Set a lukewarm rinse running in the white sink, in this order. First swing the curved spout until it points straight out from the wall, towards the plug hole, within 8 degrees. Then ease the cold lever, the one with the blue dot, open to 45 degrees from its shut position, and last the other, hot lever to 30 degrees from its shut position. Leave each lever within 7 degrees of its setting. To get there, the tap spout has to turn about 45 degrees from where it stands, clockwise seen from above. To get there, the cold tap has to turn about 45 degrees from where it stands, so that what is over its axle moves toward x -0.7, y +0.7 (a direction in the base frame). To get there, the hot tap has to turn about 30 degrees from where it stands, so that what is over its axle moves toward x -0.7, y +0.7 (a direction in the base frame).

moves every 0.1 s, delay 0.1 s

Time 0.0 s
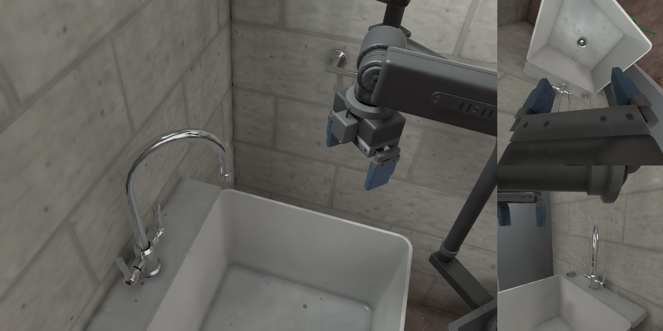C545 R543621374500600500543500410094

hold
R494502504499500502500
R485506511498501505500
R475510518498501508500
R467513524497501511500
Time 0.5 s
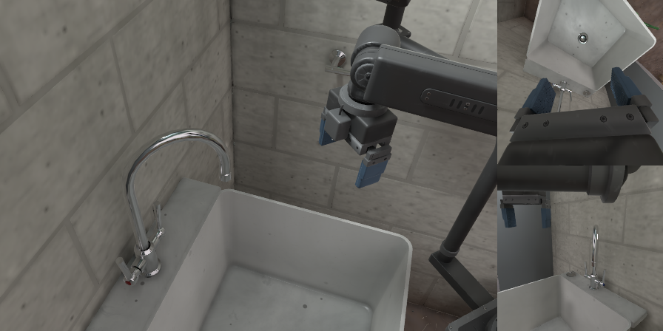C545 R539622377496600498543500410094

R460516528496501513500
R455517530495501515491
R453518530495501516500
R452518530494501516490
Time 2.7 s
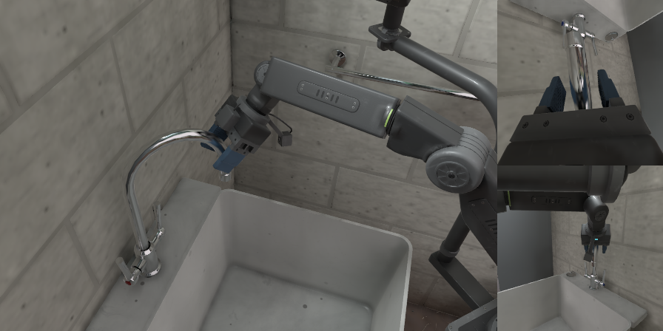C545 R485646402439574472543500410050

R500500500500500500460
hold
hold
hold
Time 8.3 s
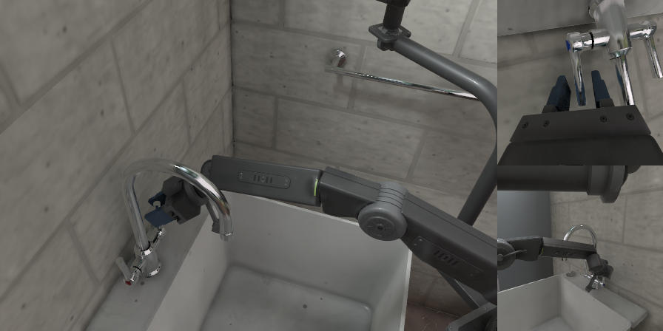C545 R449686400417556492502488401038

hold
hold
R500500500500500501462
hold
hold
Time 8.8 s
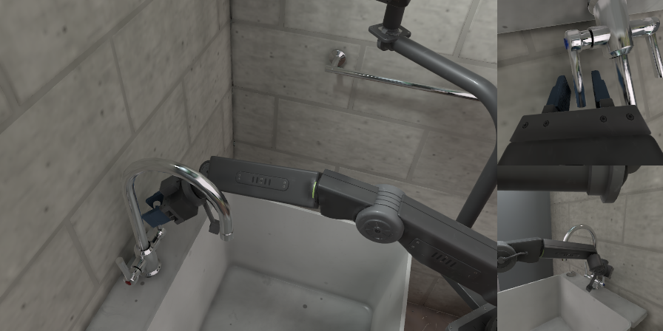C545 R448686400417555492502488401038

hold
hold
hold
hold
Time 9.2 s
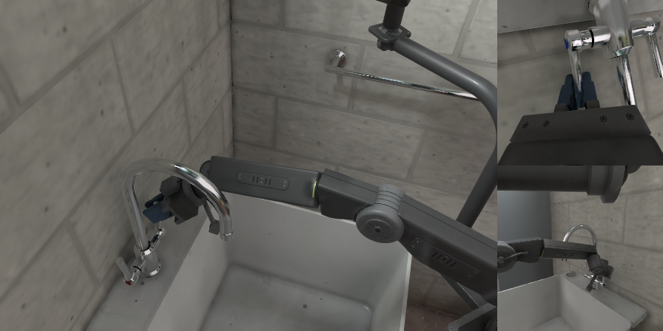C545 R448686400416554492502489401013

hold
R501500499500500502500
R503499498501500505500
R506499497503500510500
R509499496504500514500
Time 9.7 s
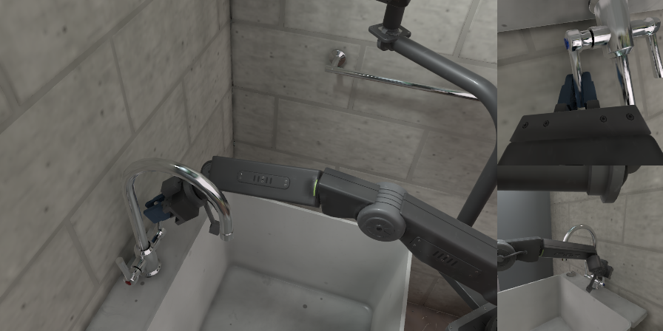C545 R448685400415552493502490401013

R510500495505500516500
R511501495505499515500
R512502494505499515500
R513503494506499516500
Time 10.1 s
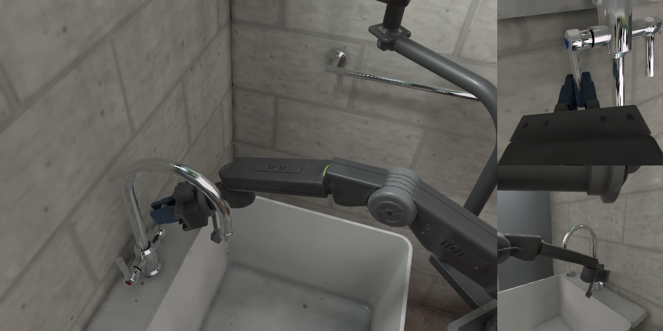C545 R451685399405532496503498400013

R513505494506500516500
R513506494506500515500
R512507495506500514500
R511508495505500513500
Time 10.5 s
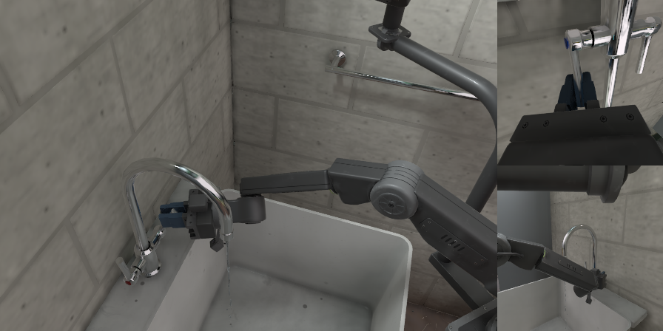C545 R455685398400507498502508400013

R510508496505500511500
R508508497504500507500
R507507497502500504500
hold
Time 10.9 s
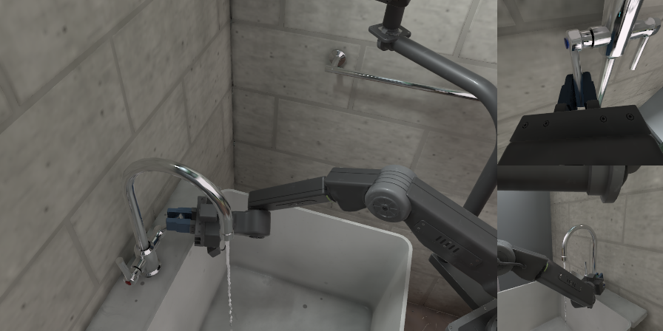C545 R458686397401489498500515401013

hold
hold
hold
R502503499500500499525
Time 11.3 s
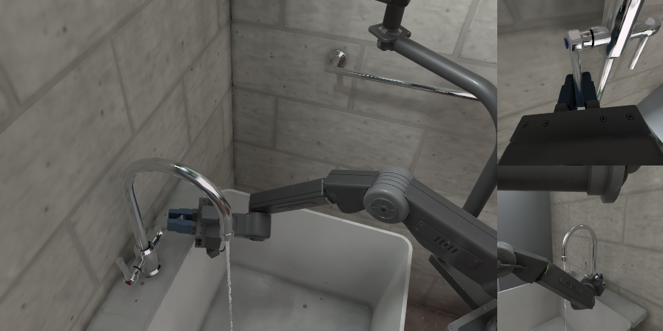C545 R458686397401486499499515401013

R500501500500500500500
R500500500
hold
hold
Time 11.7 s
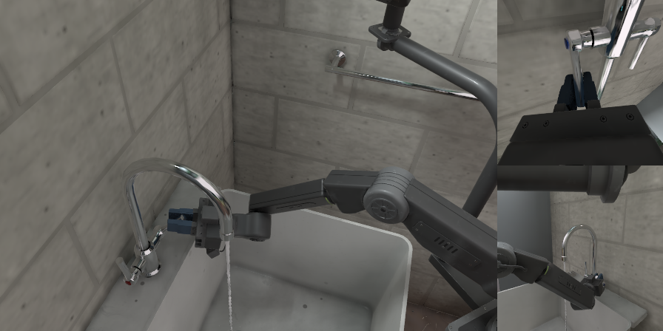C545 R458687397401486499499515401019

hold
hold
hold
hold
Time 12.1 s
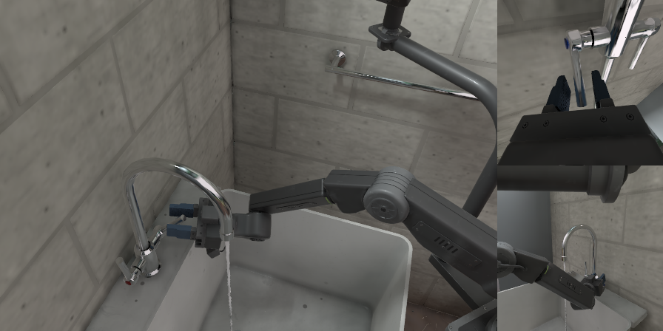C545 R458686397401486499499515401038

R501500500500500499500
R506498500499500496500
R513497499497500491500
R519495498496499487500
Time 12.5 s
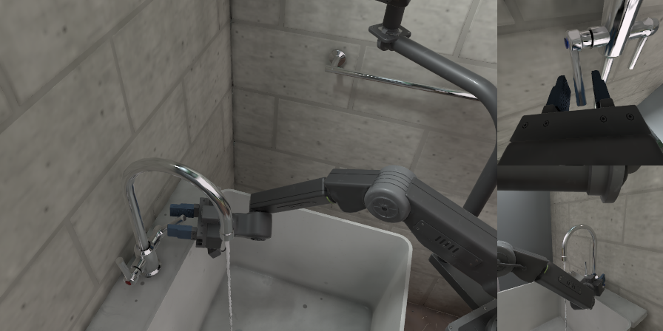C545 R459686396401488499500515401038

R524494497495499484500
R529493496495499482500
R533493494495499481500
R535493492494499481500
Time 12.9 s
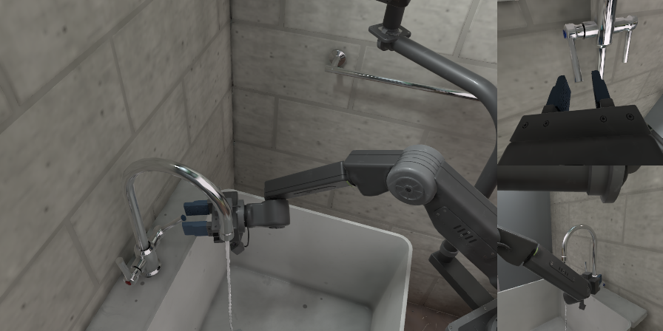C545 R469684395400510498503508400038

R536492489494500481500
R536492486494500481500
R535493483494500480500
R534495481494500480500
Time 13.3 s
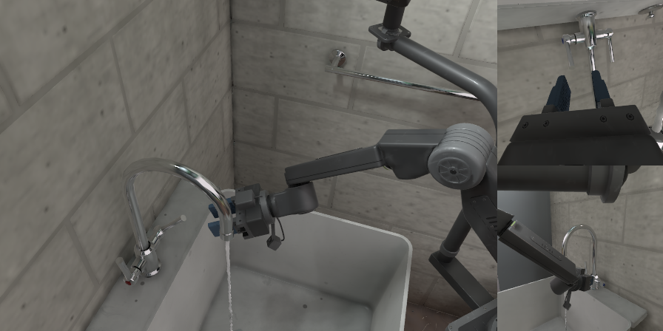C545 R484681391407536495505499400038

R532496478495500480500
R528497474495501481500
R523498470495502481500
R516501466495502482500
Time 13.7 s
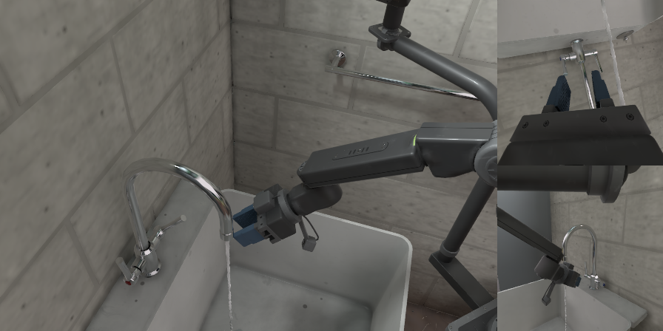C545 R498679382420559492502490401038

R510502462496502484500
R504504460497503485500
R499504460498504487500
R492505462499505488500
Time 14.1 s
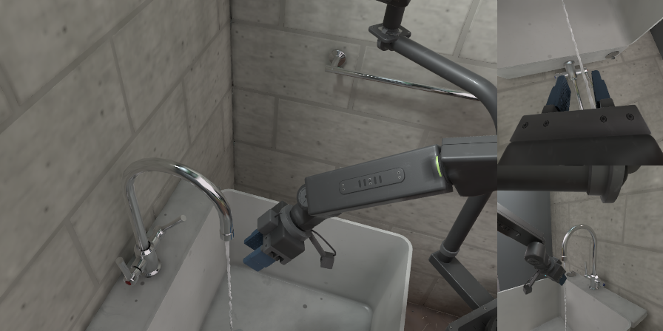C545 R503679367436576491496485401038

R487506465501506490500
R479507471502507492500
R473507476503508495500
R466506484505509498500
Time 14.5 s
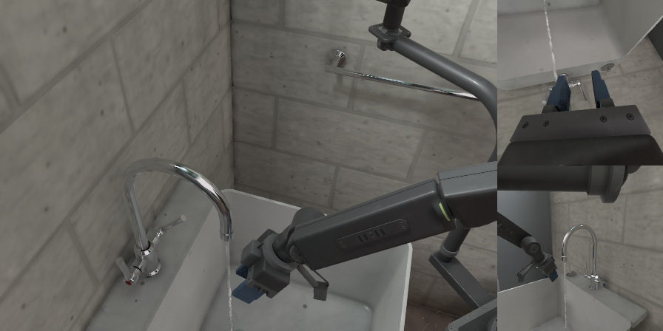C545 R497682353447585496486487402038

R461505491506510500500
R456504501507511502500
R452504509508511503500
R450503515509510505500
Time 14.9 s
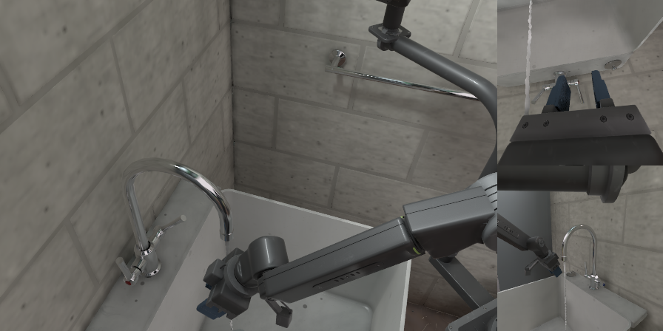C545 R482684349449585510473495404038

R449502520509510506500
R449502524509510507500
R451501526509510508500
R454501526509509509500
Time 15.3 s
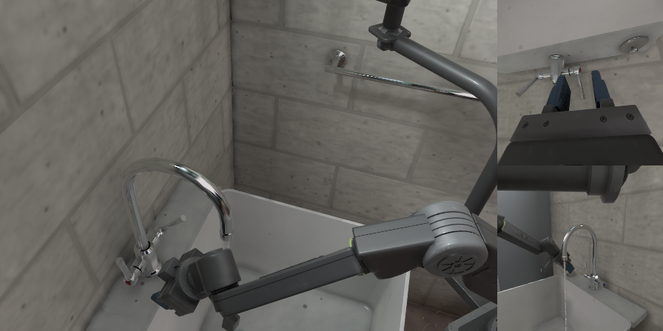C545 R461685355446579528460505409038

R458500526509509509500
R465500523509508508500
R472499520508507507500
R480499516506505506500
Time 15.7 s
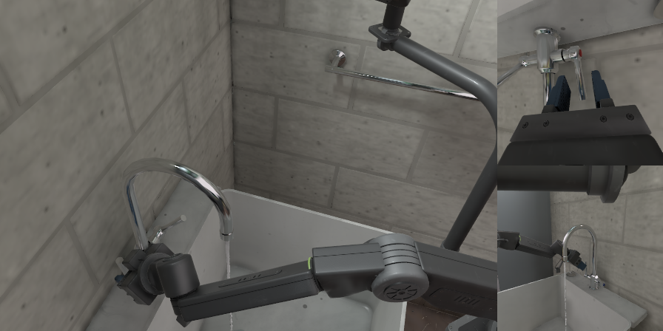C545 R444686364441568544448511415038

R487500511504504504500
R494500506
R498500502501501501500
hold
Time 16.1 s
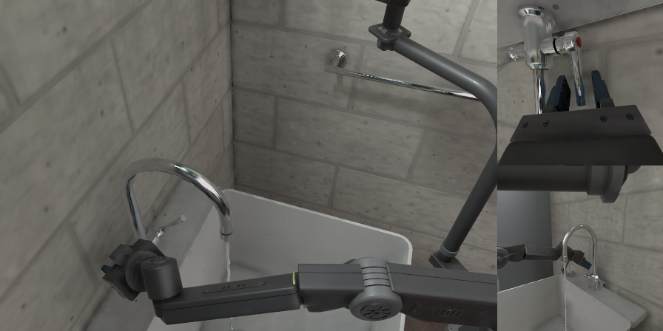C545 R438686369441562552443513419038

hold
hold
R500500500500500500462
hold
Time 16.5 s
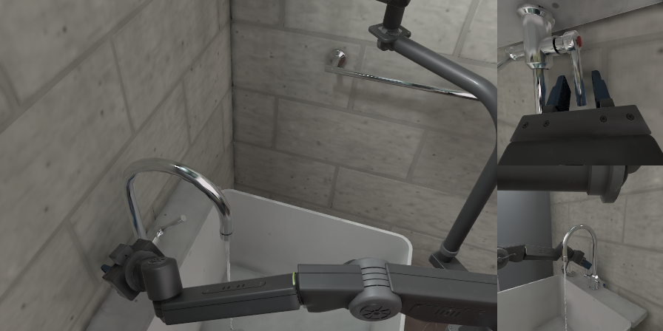C545 R438685369440561552442513419038

hold
hold
hold
hold
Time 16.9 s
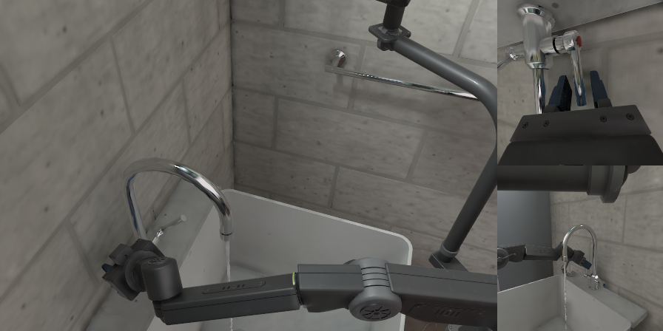C545 R438685369440561552442513419029

hold
hold
hold
R502499501502500502500
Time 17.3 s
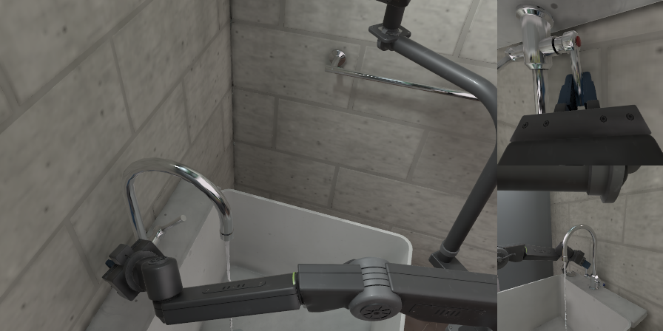C545 R437685369440561552442512419013

R504499500503500506500
R507498500505500510500
R509499499506500512500
R511500498506500513500
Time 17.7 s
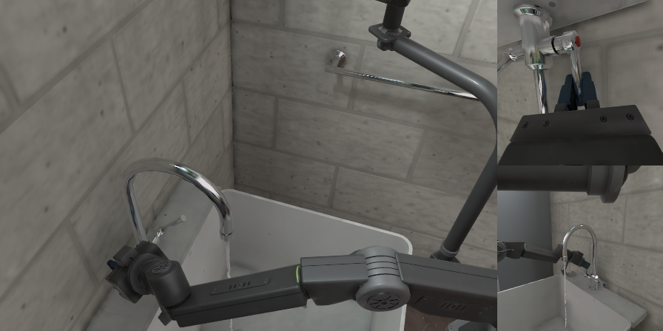C545 R438685369435554554441509420013

R513501498506500514500
R514502497506500515500
R513504497505500513500
R512504497504501511500
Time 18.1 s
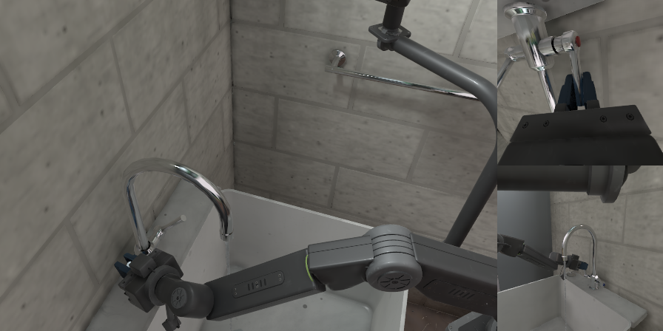C545 R442685367425533557440502420013

R511505498502501507500
R509505498501500504500
hold
hold
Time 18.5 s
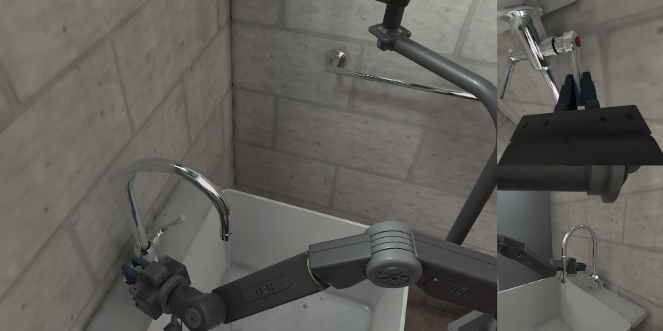C545 R444685367421518558441497420013

R505504500499501498500
hold
hold
hold
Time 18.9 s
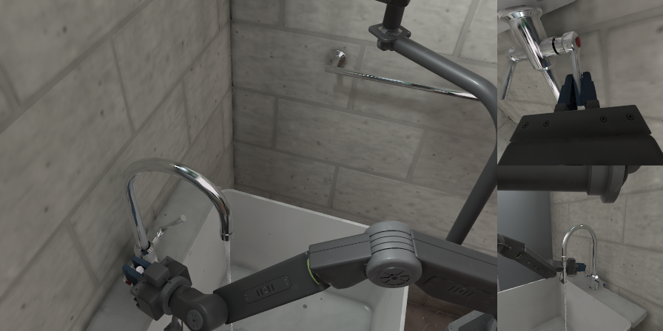C545 R444685366420517558441496420013

hold
hold
hold
R502502500500500499525
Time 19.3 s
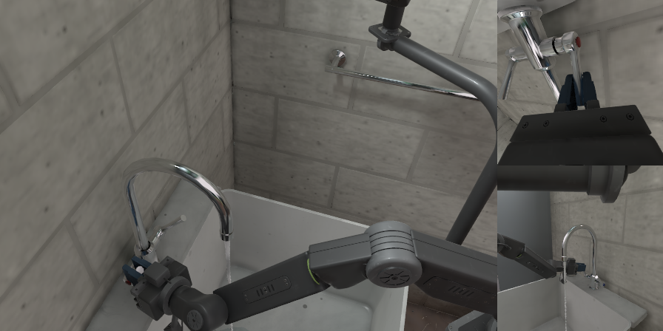C545 R444685366420518558441496420013

R500500500
R499500500500500499500
hold
hold
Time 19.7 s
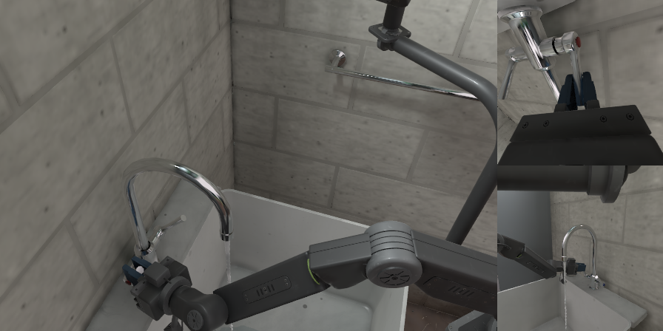C545 R444685366420517558441496420016

hold
hold
hold
hold
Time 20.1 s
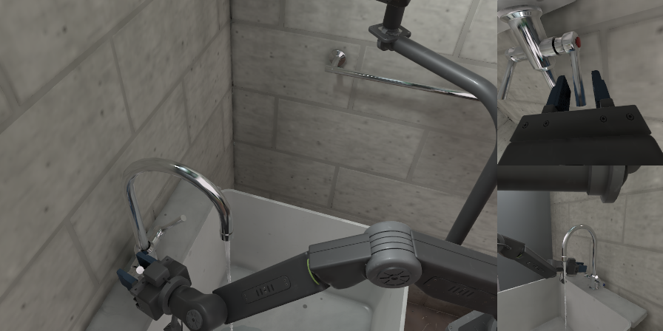C545 R444685366420518558441497420038

hold
R502499499
R508495494499500499500
R515491487499500498504
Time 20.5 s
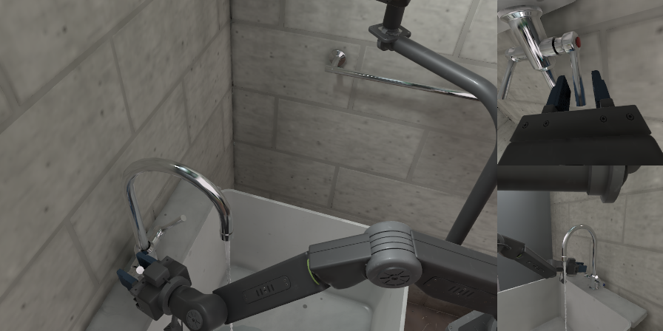C545 R445685366421518558441497420038

R522487480498500498500
R526484475498500497513
R527482470497500496500
R528481469497500496509
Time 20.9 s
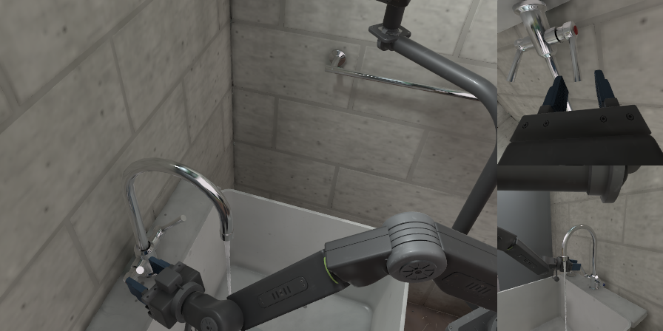C545 R453680359421522557441497419051

R527482468497500496500
R525483469498500497500
R521486473498500497500
R517488479498500498500
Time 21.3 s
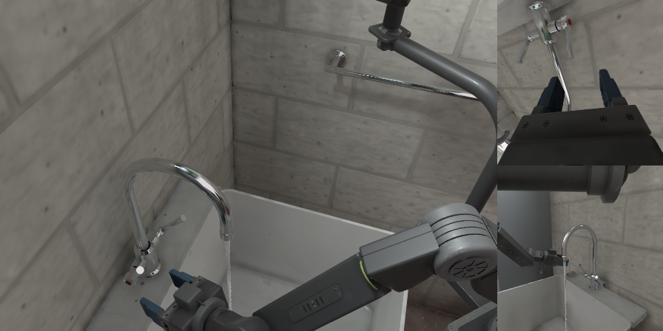C545 R464673346422528556441497420060

R509493488
R503498496500500499500
hold
hold
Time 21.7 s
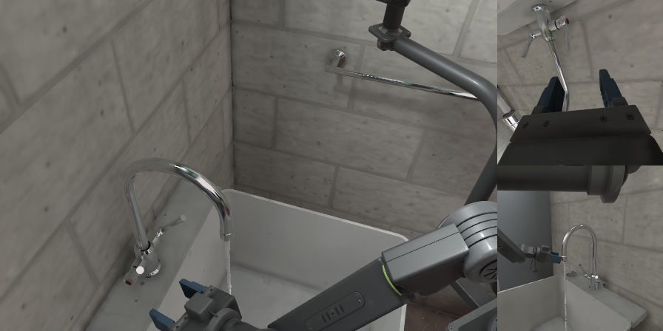C545 R469670340423531556441497420060

hold
hold
hold
hold
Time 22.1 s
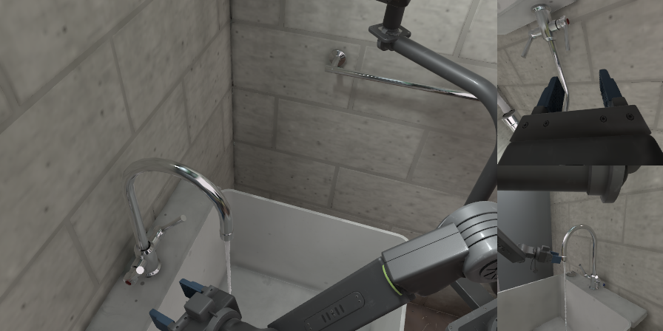C545 R469670340423531556441497420060

hold
hold
hold
hold
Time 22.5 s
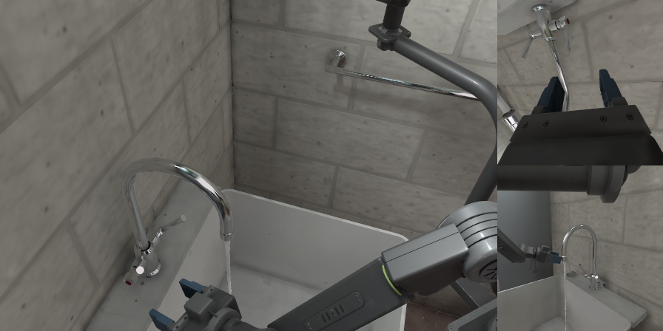C545 R469670340423531556441497420060

hold
hold
hold
hold
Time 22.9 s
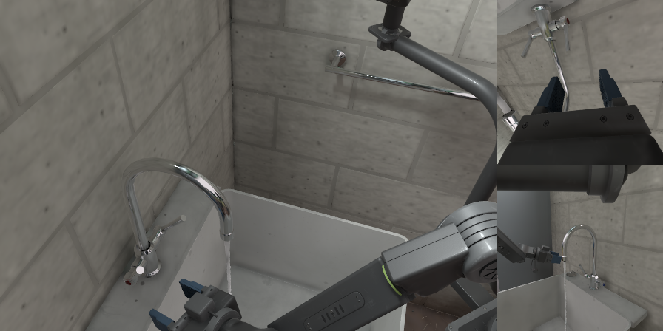C545 R469670340423531556441497420060

hold
hold
hold
hold
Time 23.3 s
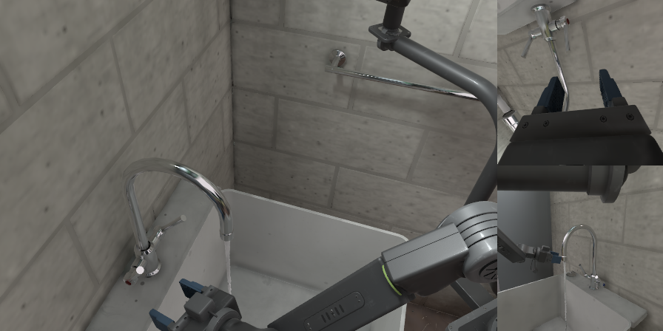C545 R469670340423531556441497420060

done
